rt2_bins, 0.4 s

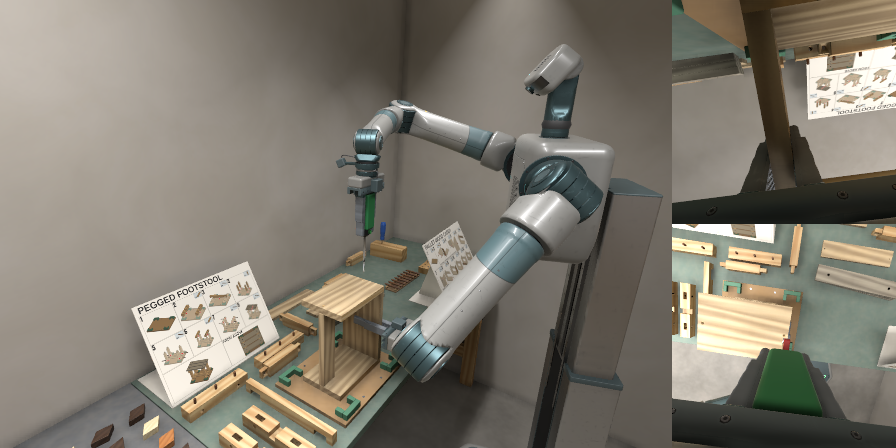R 527 30 456, 0 0 -100, -35 -94 -1, 42. L 534 28 150, 94 -35 1, 35 94 0, 18. Base. Camera 305 1106 823, 27 -91 -31, -96 -28 1

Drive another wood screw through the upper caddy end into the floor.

0 127 128 119 128 128 128 192 128 128 128 128 128 128 255 128 128 128
